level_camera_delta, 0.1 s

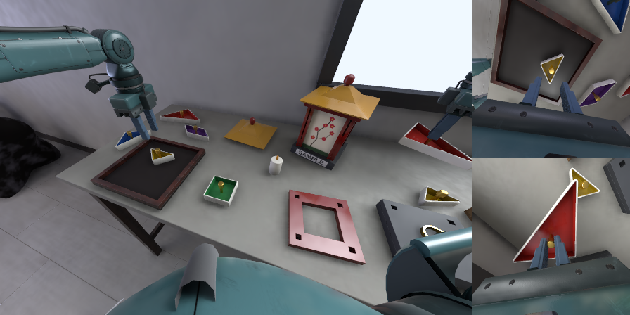R 563 246 376, 0 100 -1, -73 -1 -68, 14. L -262 259 408, 1 100 1, 15 -1 99, 38. Base. Head -10 42. Camera 1185, 0 67 74, 100 0 0

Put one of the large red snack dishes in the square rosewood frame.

R500499500500500500486 L500500500500500500500 B505509492
